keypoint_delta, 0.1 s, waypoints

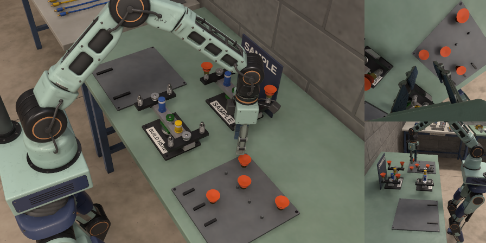R 172 960 850, -1 100 0, 0 0 -100, 53. Base. Camera 1935, 0 72 70, 100 0 0

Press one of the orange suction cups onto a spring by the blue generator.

R525544499502500499503500499 B500500500
